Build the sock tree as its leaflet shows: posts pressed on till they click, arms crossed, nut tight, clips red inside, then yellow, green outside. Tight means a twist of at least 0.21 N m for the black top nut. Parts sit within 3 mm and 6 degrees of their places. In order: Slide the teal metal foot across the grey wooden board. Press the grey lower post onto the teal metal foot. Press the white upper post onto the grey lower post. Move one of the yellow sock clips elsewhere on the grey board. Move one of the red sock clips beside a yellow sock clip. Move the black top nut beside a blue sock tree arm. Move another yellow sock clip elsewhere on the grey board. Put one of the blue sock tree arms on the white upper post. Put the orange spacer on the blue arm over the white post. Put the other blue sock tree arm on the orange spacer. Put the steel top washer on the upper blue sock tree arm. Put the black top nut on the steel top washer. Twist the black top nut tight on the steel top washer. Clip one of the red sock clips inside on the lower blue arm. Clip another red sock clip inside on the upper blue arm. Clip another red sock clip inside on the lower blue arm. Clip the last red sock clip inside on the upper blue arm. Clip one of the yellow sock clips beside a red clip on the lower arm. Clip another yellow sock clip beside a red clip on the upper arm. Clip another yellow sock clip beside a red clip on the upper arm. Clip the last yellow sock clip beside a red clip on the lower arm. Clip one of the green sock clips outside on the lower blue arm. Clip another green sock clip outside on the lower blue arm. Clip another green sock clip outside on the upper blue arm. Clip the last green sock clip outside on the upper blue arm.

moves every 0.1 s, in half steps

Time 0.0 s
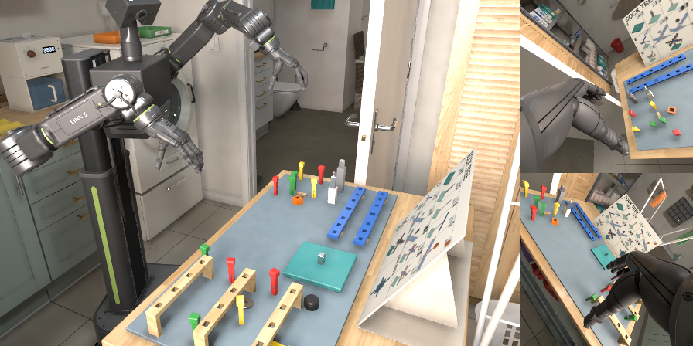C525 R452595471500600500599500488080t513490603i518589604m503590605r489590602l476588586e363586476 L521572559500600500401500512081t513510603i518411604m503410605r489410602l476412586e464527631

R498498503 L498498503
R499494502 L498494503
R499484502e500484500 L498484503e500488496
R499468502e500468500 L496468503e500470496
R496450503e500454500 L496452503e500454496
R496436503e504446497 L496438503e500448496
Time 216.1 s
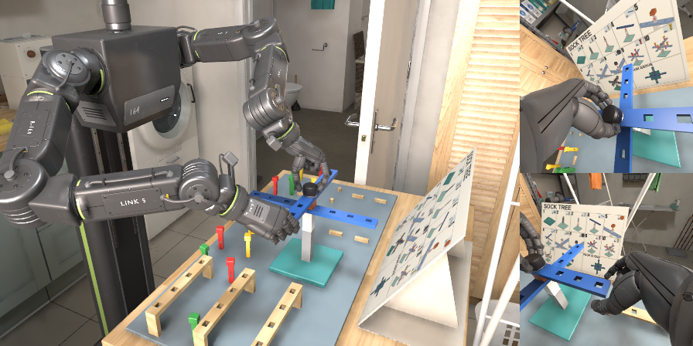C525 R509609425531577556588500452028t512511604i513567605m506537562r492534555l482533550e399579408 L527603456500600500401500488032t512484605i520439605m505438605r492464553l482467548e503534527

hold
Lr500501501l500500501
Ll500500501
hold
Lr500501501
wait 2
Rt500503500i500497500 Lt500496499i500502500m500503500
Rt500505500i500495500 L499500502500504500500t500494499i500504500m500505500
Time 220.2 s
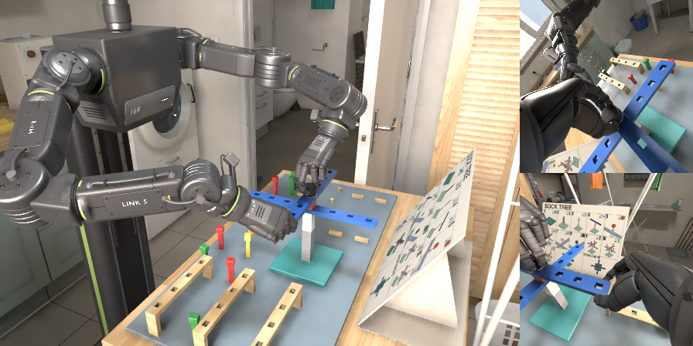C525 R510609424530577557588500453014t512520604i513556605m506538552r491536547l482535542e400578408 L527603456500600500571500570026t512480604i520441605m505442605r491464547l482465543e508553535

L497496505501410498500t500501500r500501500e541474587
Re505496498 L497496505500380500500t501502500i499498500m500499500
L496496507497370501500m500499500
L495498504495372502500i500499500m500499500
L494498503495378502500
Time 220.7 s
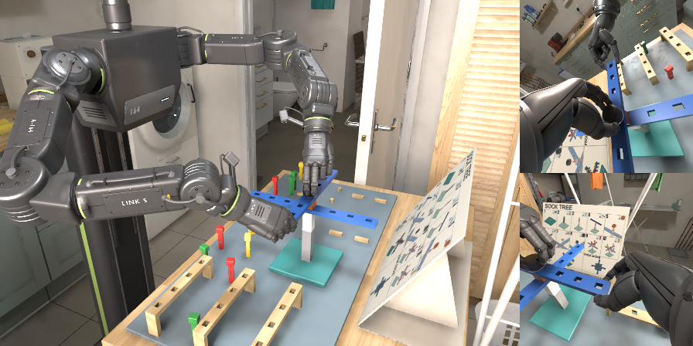C525 R509609424530577557588500453014t512520604i513556605m506538552r491536547l482535542e400578408 L527603456501600503502497600031t512482604i520438605m505439605r491465547l482465543e514541550

L494498503495380502500e486424481
L495498504496374500500e485464466
L499498502497366498500
L502496501497362498500
L502496501497360496500e463504415
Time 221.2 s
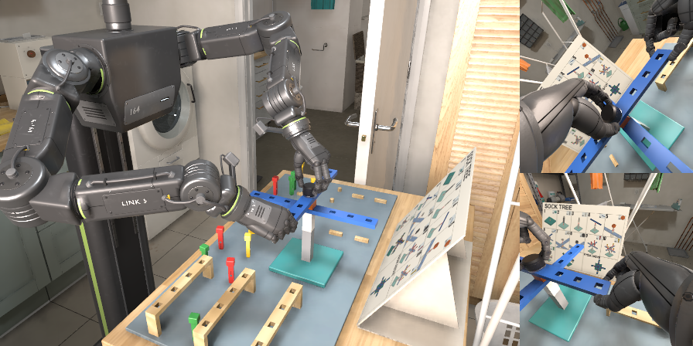C525 R510609424530577557588500453014t512520604i513556605m506538552r491536547l482535542e400578408 L526603457498600501423498564031t513482604i520438605m505438605r491465547l482465543e511532543

L499496502499360497500e449502398
L496496503502380497500
L496496503502410497500r500500502l500501502
L497498505501444498500r500501503l500501503
Lr500501503
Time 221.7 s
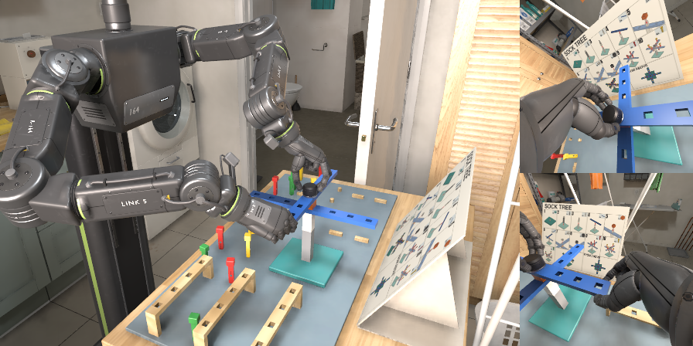C525 R510609424530577557588500453014t512520604i513556605m506538552r491536547l482535542e400578408 L526603456500600499400500493031t513482604i520438605m505439605r491465549l481466545e503533527

Lt500501500m500499500r500501503l501501503
Lr500500504l501501503
hold
Lr500499503l500501502
Lr500500502l500500501
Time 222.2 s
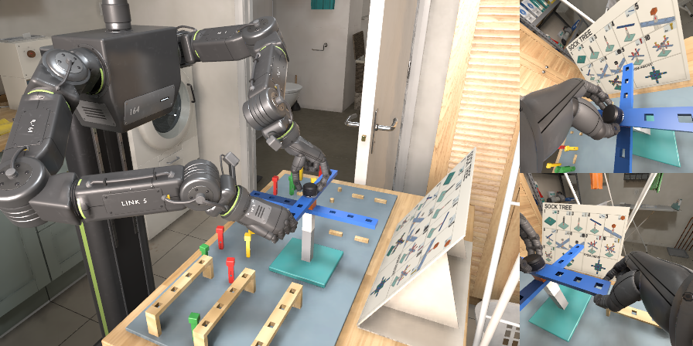C525 R510609424531577557588500453014t512520604i513556605m506538552r491536547l482535542e400578408 L526603456500600500401500488032t512483604i520438605m505438605r491466555l482467549e503534526

Ll500500501
L499500502
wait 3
Lt500497500i500503500m500503500
L500498504500504500500t500496500i500504500m500504500e503508502
L500498504500510500500t500496500i500504500m500504500e508512507
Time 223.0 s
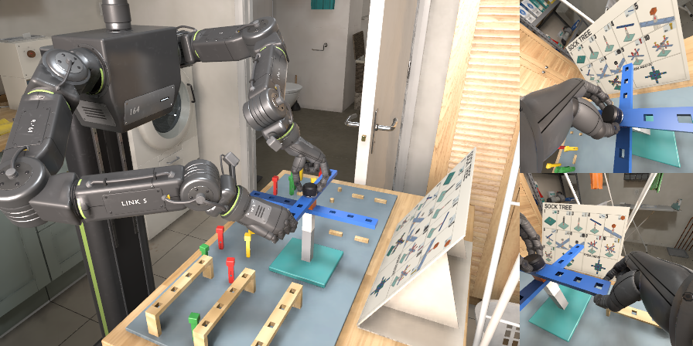C525 R510609424530577557588500453014t512520604i513556605m506538552r491536547l482535542e400578408 L526603456500600500401500489028t513481604i520440605m505440605r492466555l482467550e503534526

L500500504500522500500t500501500i499500500m501500500
L501500503500554500500t500496499i499502499m500502499
L499498502500592500500t500491498i499504499m500503499r500500497l501500498
L500498504500618500500
L499498506498630499500m500503499
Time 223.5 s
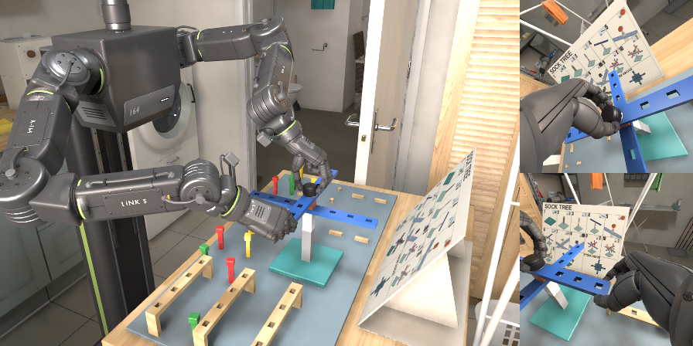C525 R509609424531576557588500453014t512520604i513556605m506538552r491536547l482535542e400578408 L527603456500600501405499531026t513480604i519441605m505441605r492466553l482467548e508534536

L499498506497634501500m500504499r500500498l501500498e537506585
L498498503497636501500r500500498
L500496504497632501500r500500498l500500498
L501496503496628500500
L501496503496626500500t499493499i500504499r500500498l500500498
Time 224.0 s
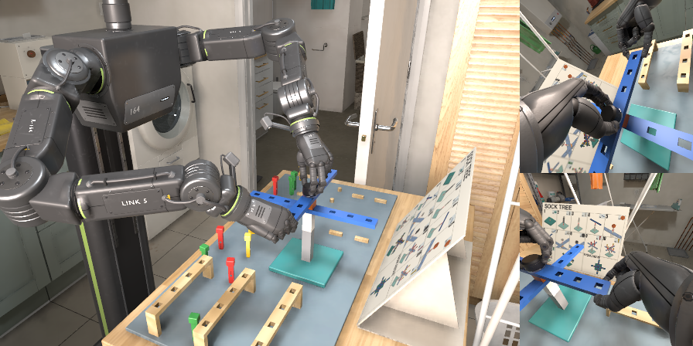C525 R510609424531577557588500453014t512520604i513556605m506538552r491536547l482535542e400578408 L526603456500600502469498595026t513480604i519441605m505441605r492466551l482467546e514537550

L501498503496628500500
L501498503496630503500
L499500502498632503500r500499498l500499499e465562412
L496498503495616504500
L495498502495588504500
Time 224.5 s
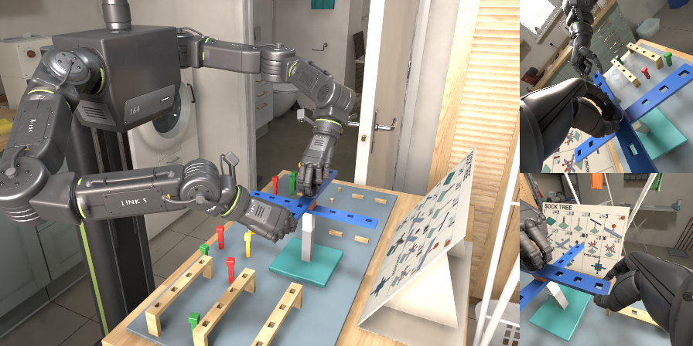C525 R510609424531577557588500453014t512520604i513556605m506538552r491536547l482535542e400578408 L527603456501600502555498583026t513479604i520440605m505441605r492466548l482466544e511552541

L494498503496552503500
L495498504499526502500
Lt498493498r500499499l500499499
Lt498495499i500503500m500502500
Lt498496499r500499500l500499500
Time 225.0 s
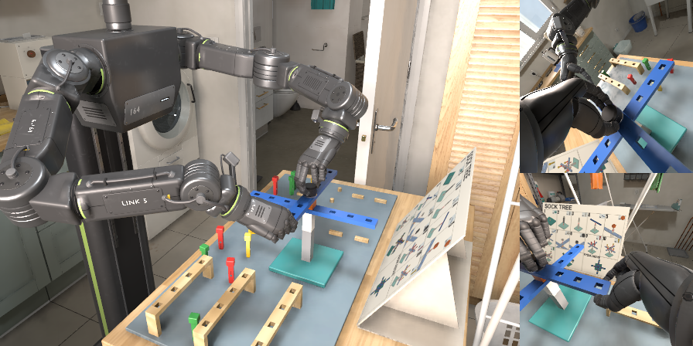C525 R510609424530577557588500453014t512520604i513556605m506538552r491536547l482535542e400578408 L527603456499600500573500568026t512480604i520441605m505442605r492465547l482465543e507553533

Lr500500501l500500501
L497498505t499495499m500502499
Lt499495499r500500501
L497498505500496500500t500498500i500501500m500501500
L497498505500492500500t500501500i500499500m500500501r500500499l500500499
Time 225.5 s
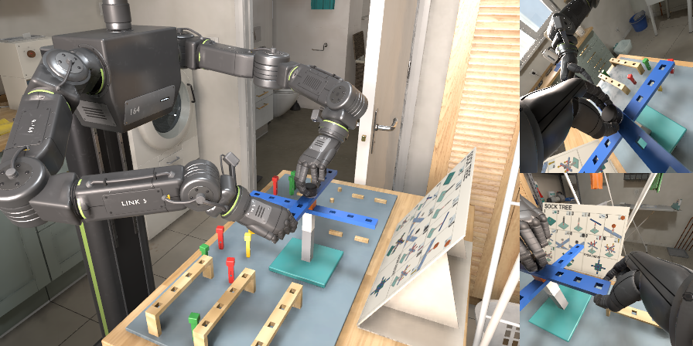C525 R510609424530577557588500453014t512520604i513556605m506538552r491536547l482535542e400578408 L527603456499600500572500569027t512481604i520441605m505441605r492465548l481465544e507553533

L498498503501460498500t500501500m500499500e524492548
L498498503501420498500t500502500i500498500m500498500
L499498506498386499500i500498500
Re503502502 L496496507497370501500e534434587
L493496505495370502500e516406550
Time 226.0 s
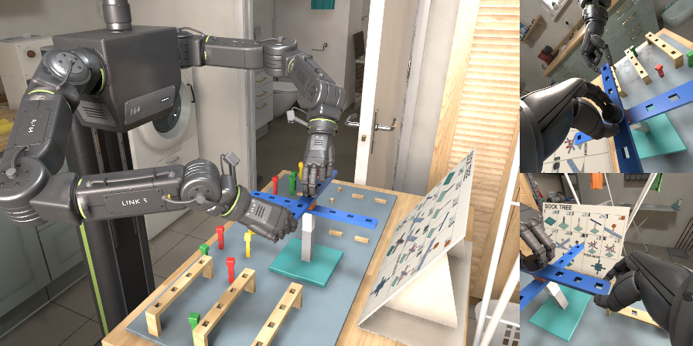C525 R510609424530577557588500453014t512520604i513556605m506538552r491536547l482535542e400578408 L527603456501600503517497599031t512483604i520438605m505439606r492465547l481465543e514548547

L492496502495378502500e497392510
L492498502495382502500m500499500r500500501l500500501e487412486
L495498502496376500500e483446470
L499498502496368500500r500500501e483488456
L502496501497364498500r500500502l500500501
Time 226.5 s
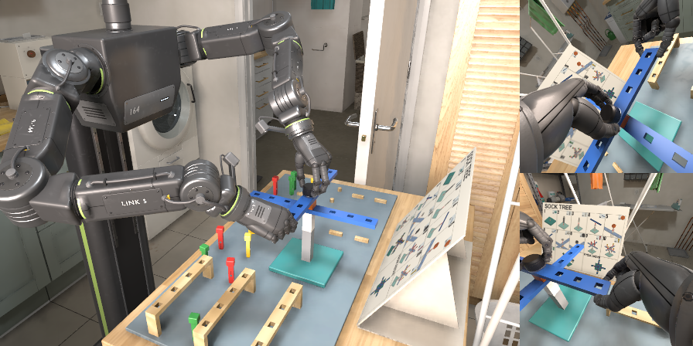C525 R510609424530577557588500453014t512520604i513556605m506538552r491536547l482535542e400578408 L526604456499600501434498575032t512483604i520438605m505438606r492465548l481465544e512532546

L502494501497360496500e467508420
L499494502499360497500r500501502l500500501e454506401
L497496501499372497500t501500500r500501504l501501504
L496498503501400498500
L495498504501432498500r500500502l501501502
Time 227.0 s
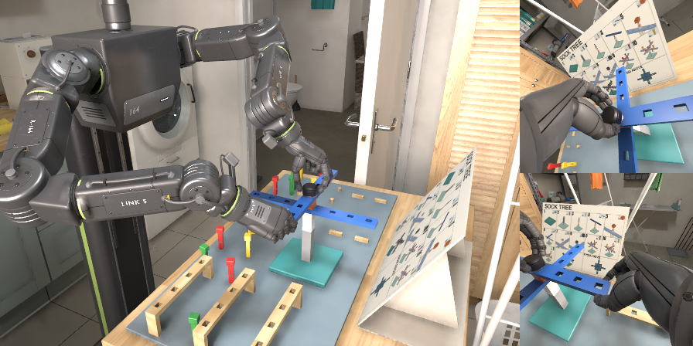C525 R509609424531576557588500453014t512520604i513556605m506538552r491536547l482535542e400578408 L527603456500600499400500498032t512483604i520438605m505438606r492466553l482466548e505534530

Lr500500501l500500501
hold
Lr500500501l500500501
Lr500500502l500501502
hold
Lt500498500i500502500m500503500
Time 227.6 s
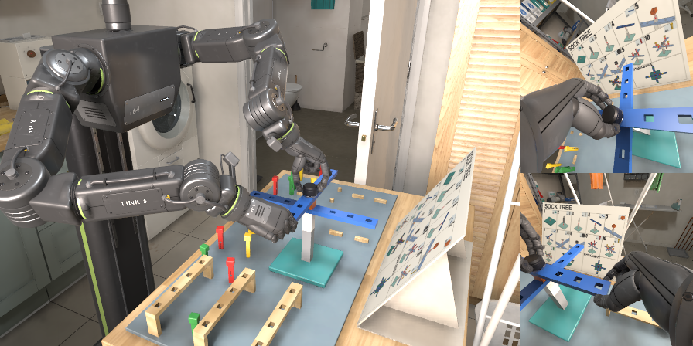C525 R510609424531577557588500453014t512520604i513556605m506538552r491536547l482535542e400578408 L527603456500600500401500488032t512483604i520438605m505438606r492466555l482467550e503535527

Lt500495500i500505500m500506500
L498500503500504500500i500505500
L498500503500508500500t500501500i500506500m500506500
L498498503500518500500t500497499i500502499m500503498
L499500502500548500500t501491498i499503499m500504498r500500498l501500499
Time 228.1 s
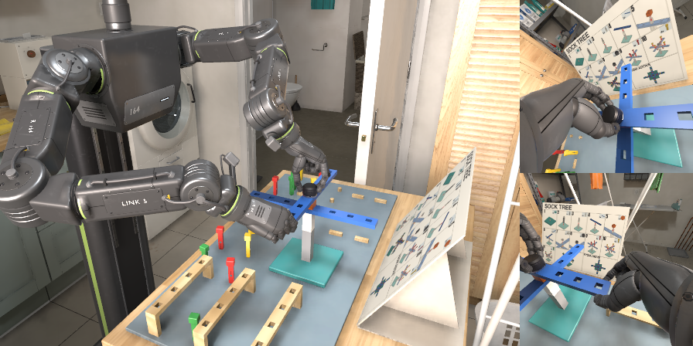C525 R510609424530577557588500453014t512520604i513556605m506538552r491536547l482535542e400578408 L527603456500600500400500492027t513482605i520442606m505443606r492466555l482467550e503535527

L499498502500584500500t501489498i499503499l501500498
L498498503500614500500i499504499r500500497
L498498503499628502500m500504499l501500498
L498498503499634502500t500491498r499500498l501500498e538506588
L498498503499636502500i500505499r499500498
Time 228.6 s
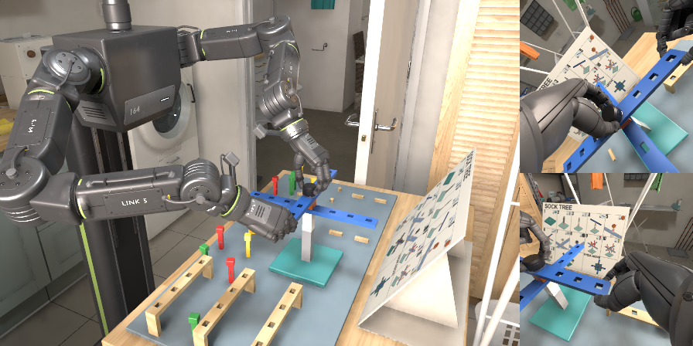C525 R510609424530577557588500453014t512520604i513556605m506538552r491536547l482535542e400578408 L527603456499600502427499569025t513480604i520441605m505443605r492466552l483467547e511534542

L498498503497632501500t499492498r500500498l500500498
L498498503496628500500
L499498502496626500500r500500498l500500498
L499498502497626501500
L498498503496630503500
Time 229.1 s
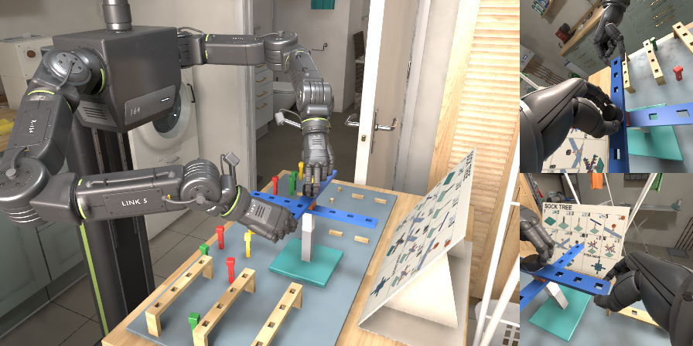C525 R510609424530577557588500453014t512520604i513556605m506538552r491536547l482535542e400578408 L527603456501600502509498600025t515480604i520441605m505443605r492466549l482467544e515544550

L496498503496634503500t496492499r500499498l500499499e471564417
L494498503495622504500
L491498504496594503500
L490498506497560501500
hold
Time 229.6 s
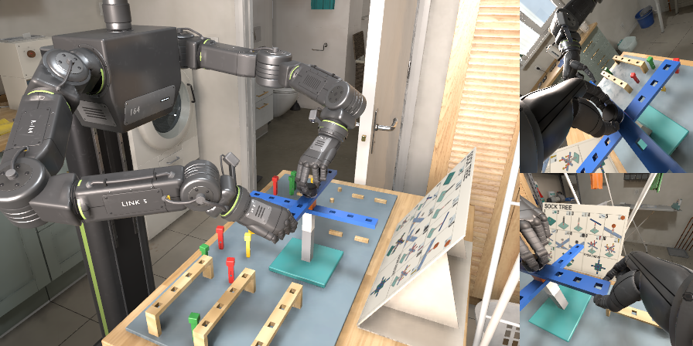C525 R510609424530577557588500453014t513520604i513555605m506538552r491536547l482535542e400578408 L527603456500600499570501571025t513480605i520441605m505444605r492465548l482466544e509553535

hold
L496498507
L496498507503502499500
hold
hold
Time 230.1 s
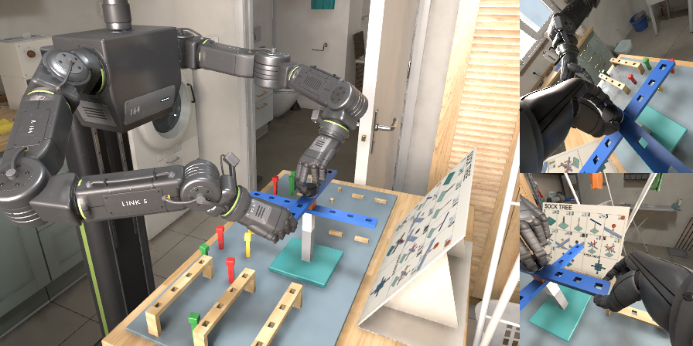C525 R510609424530577557588500453014t513520604i513555605m506538552r491536547l482535542e400578408 L527603456499600500573501569025t513480605i520441605m505444605r492465548l482466544e507553533

hold
L496498507501496498500t498494498i499504499m501502499r500499500l500499500
L497498505501486498500t499498500i500501500m500501500
L497498505501454498500t500501500i500499500m500499500r500501500l500501500e526492556
L499498506501418498500t500501500i500498500m500499500r500501500l500501500
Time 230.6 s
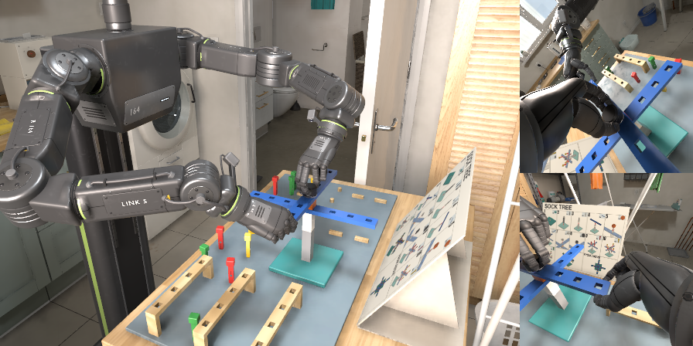C525 R510609424530577557588500453014t513520604i513556605m506538552r491536547l482535542e400578408 L527603456500600500567500575027t512481605i520441606m505443606r492465548l482466543e509553536

L499498506500392500500t501501500i500498500m500498500
L497498505498382499500t501502500i500497500m500498500e531438577
L495496504496382500500t500503500m500498500
L494496503496384500500i500499500m500498500
L494498503496388500500t500501500i500501500r500500502l500500501
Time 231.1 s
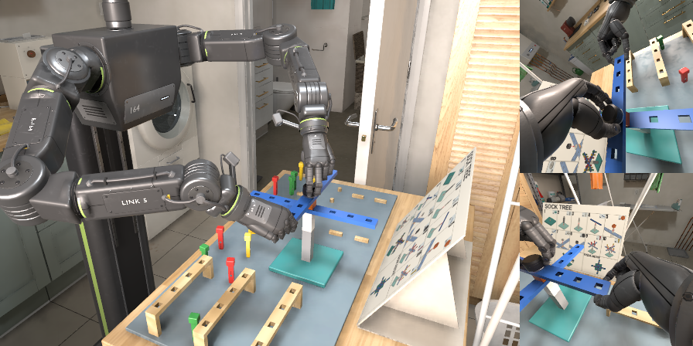C525 R510609424531577557588500453014t512520604i513556605m506538552r491536547l482535542e400577408 L527603456500600502485498599033t513484605i520437606m505439606r492466548l482467543e514540550

L494498503496388500500r500499504l500499503e483436472
L496498503497386501500t500499500r500500504l501501504e484474463
L499496502497382498500l500500502e484504455
L502494501497394498500r500500502l500500501
L499496502497418496500l500500501
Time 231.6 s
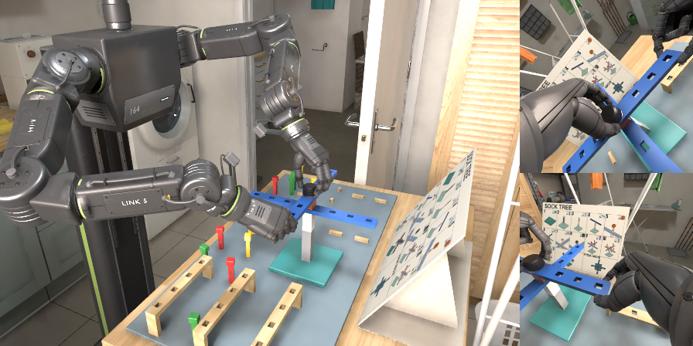C525 R510609424530577557588500453014t512520604i513556605m506538552r491536547l482535542e400578408 L527603456499600500424499565033t513483605i520438606m505438606r492466552l482467547e511533543

L499496502499448497500r500500502
L498498503501472498500r500501503l501501503
Lr499500502l500500501
Ll500500502
hold
hold
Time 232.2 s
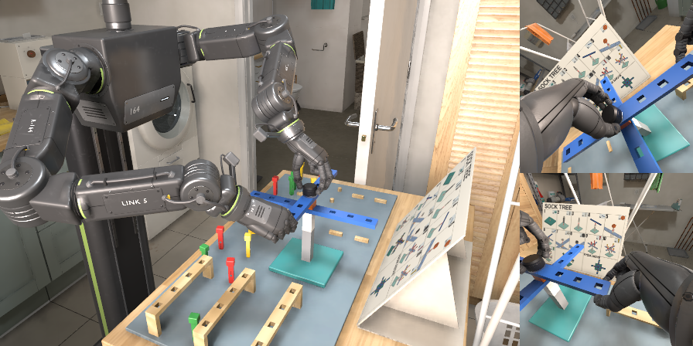C525 R510609424530577557588500453014t512520604i513556605m506538552r491536547l482535542e400578408 L527603456500600500411500545032t513483605i520438606m505438606r491466555l482467550e510533539

L498498503500502500500t500495500i500504500m501504500
L498498503500504500500t500494500i500506500m501506500
Lt500494500i500506500m500506500
Lt500497499i499502499m500502499
L498500503500502500500t501486496i499506498m500506497r500500499l500500499
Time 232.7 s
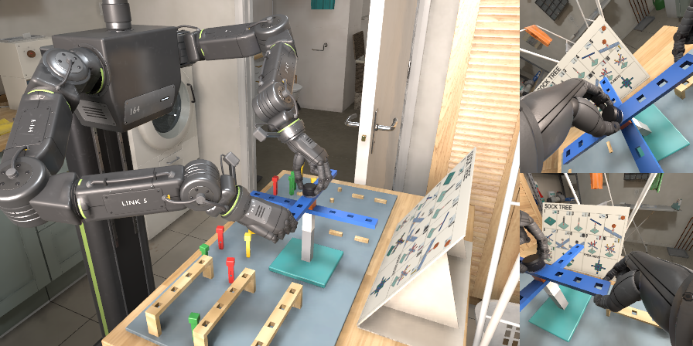C525 R510609424530577557588500453014t512520604i513556605m506538552r491536547l482535542e400578408 L527603456500600500411500546027t513481605i520442606m505441606r491466555l482467550e510533539

Lt502475492i498511497m500511495r500500497l501500498
L498498503500510500500t503470488i498515496m499515494
L500498504500522500500m499515494l501500498
L500498504500554500500i498515495r500500498l501500498e513502530
L500498504500586500500m500516494r500500498
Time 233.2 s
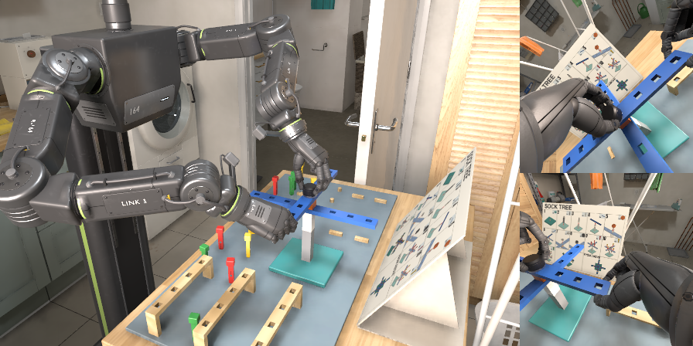C525 R510609424530577557588500453014t512520604i513556605m506538552r491536547l482535542e400578408 L527603456500600501421500562023t516478604i520442605m505442605r491466552l483467547e511534542

L498498503499608502500t500472489i498516495m500515494r500500498l500500498
L498498503499618502500
L499498502497620501500t495472489m500513495r500500498l500500498
L497498501497616501500
L496496503496598500500t492472489r500499498l500499498
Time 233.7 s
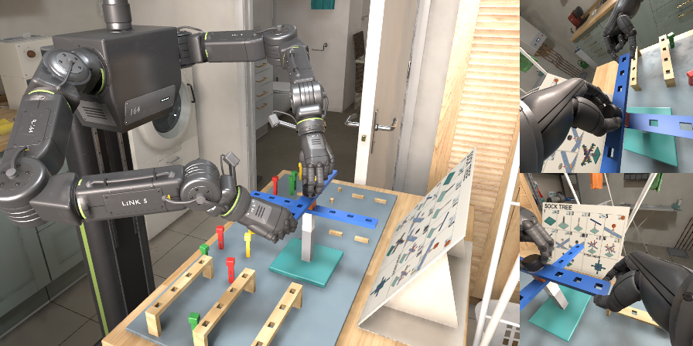C525 R510609424530577557588500453014t512520604i513555605m506538552r491536547l482535542e400578408 L527603456500600502490498599022t521477604i519442605m504444605r492466549l482467545e515540551

L496496503495574502500
L496496503497554501500t489472488r500499498
L496496503498540499500e494526485
L495496504500526500500t487472488r500499499l500499499
hold
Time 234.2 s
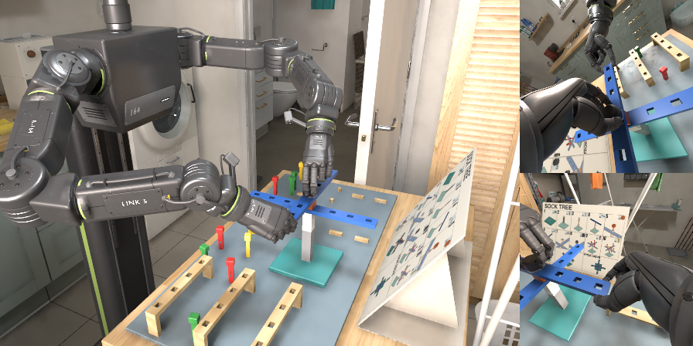C525 R510609424530577557588500453014t512520604i513555605m506538552r491536547l482535542e400578408 L527603456500600500522500598022t521477604i519441605m503444605r492465547l482466543e514548550

Lt486472488
hold
Lt485472488i500517495m502512495
hold
Rt500509498i501493498 Lt494484495i500510498m501507497
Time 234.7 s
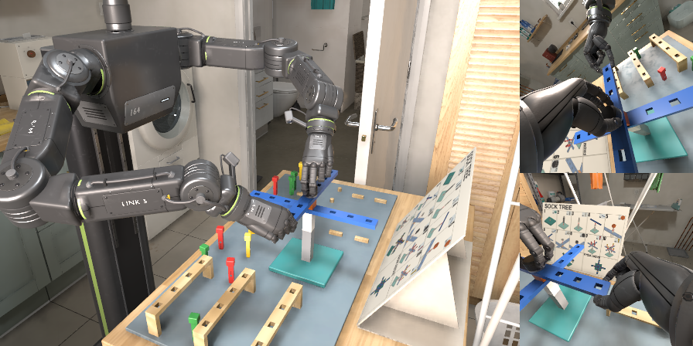C525 R509609424530577557588500453014t512520604i513555605m506538552r491536547l482535542e400578408 L526603456500600500523500597022t518477604i521443605m504443606r492464547l482465543e514548549

R499496502t500501500i500499500 L498496503t501498500i499500500m499502500
R499494502t500499500i500501500 L499494502t502501500i498497500m499501500
R497492501t500498500i500501500 L499492502t501501500i499497500m500499500
R494482499t500498500i500502500 L498478503t500502500i499497500m500499499
R489464496t500498500i500502500 L498456503498498499500t499502500i499497500m500498499
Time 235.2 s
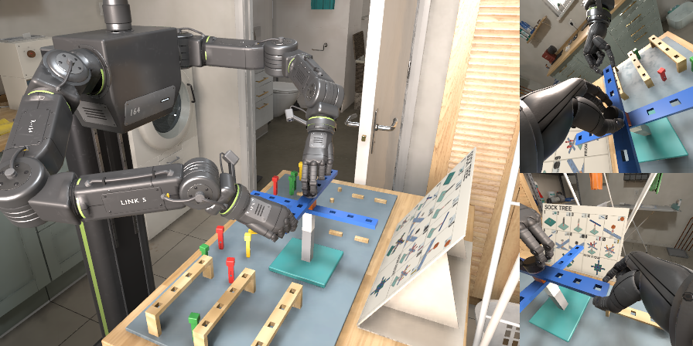C525 R509607424531577557588500452018t512517604i512558605m506538552r491536547l482535542e400578408 L527601456500600500523500597028t521481605i519439606m503441605r492464547l482465543e514548549

R472452501495496502500t500495500i500507500m500499503r500499502l500499501 L502446522500490500500t496507500i499494500m501494500r500501502l500500501
R444452519489488503500t500497500m500499505r500498505l500498504 L511452559500478500500t494506500i500497500r500501503l501502504e514460561
R418462541481482505500r500499504l500499503 L519472598500468500500t494504500m502496500l500501503e518460599
R402478557476476507500i500502500m499500505l501499505 L525494624500464500500t496501500r500501505l501501505e514466622
R403504563472472509500m499500505r500500502 L525512635500466500500e506476629
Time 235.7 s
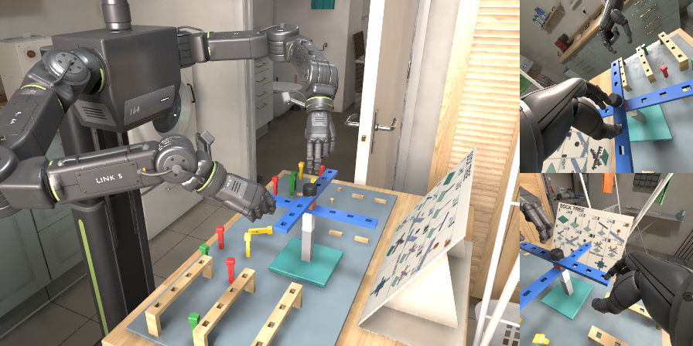C525 R496600429524583550592497461024t512514604i512565605m505537559r491534551l482533547e391571405 L530595471500600500506500600038t514486605i519435606m505436605r492466552l482467547e517540563

R415540558471470511500l501499503 L527520636500466500500t498500500i501500500r500501504l501501503
R434574548471470511500m500500503r500500502 L525524624502470501500r500500502
R453600538472472509500r500500502l500500501 L520520603501474503500l500500501
R468612533474474510500l500500501 L514516574501482503500r500500501
R477616529475474509500r500500502 L508508543
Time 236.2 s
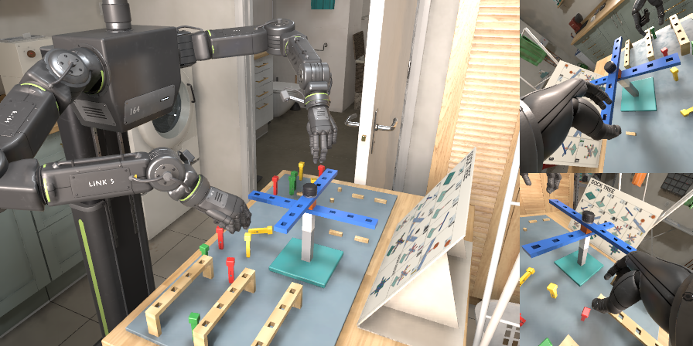C525 R484617437509593536598498481024t512514604i512565605m505537562r491534554l482533550e384571405 L534599492500600499487501599038t513486605i520435606m505436605r492466555l482467550e516539585

R482606524477478508500
R486588517481482505500
R489564512486488504500
R493536508
hold
